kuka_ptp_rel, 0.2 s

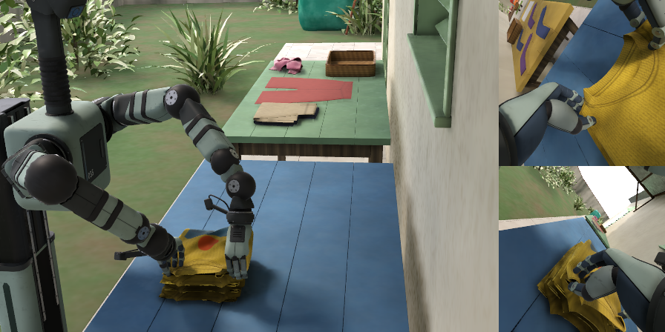R joints 122 55 22 127 1 -20 -117, 342 -129 880, 0 26 -96, -1 96 26, 17, tips 12 24 104, 20 53 106, 5 54 105, -12 56 104. L joints 111 -18 36 63 11 -37 -71, 503 -120 878, 1 27 -96, 0 96 27, 17, tips 12 -24 105, 18 -52 106, 2 -54 106, -12 -57 103. Torso joints 724. Base. Camera 779 -1481 1640, -16 93 -34, 99 16 -4

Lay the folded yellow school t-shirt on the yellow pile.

R: PTP_REL {A1 1.15, A2 -0.85, A3 -0.08, A4 0.23, A5 1.40, A6 0.49, A7 1.11}
R: GRIP(47.8)
R: SET_thumb({thumb_x 0.3, thumb_y -3.4, thumb_z -0.4})
R: SET_index({index_x -1.5, index_y 5.5, index_z -1.6})
R: SET_middle({middle_x -1.3, middle_y 6.8, middle_z -1.7})
R: SET_ring({ring_x 0.9, ring_y 1.9, ring_z -0.4})
L: PTP_REL {A1 -0.01, A2 1.50, A3 0.69, A4 1.56, A5 -1.17, A6 1.67, A7 -0.28}
L: GRIP(48.4)
L: SET_thumb({thumb_x 0.1, thumb_y 6.0, thumb_z -1.2})
L: SET_index({index_x -0.7, index_y -7.0, index_z -2.6})
L: SET_middle({middle_x 1.0, middle_y -3.7, middle_z -1.6})
L: SET_ring({ring_x 0.2, ring_y -1.2, ring_z -0.6})
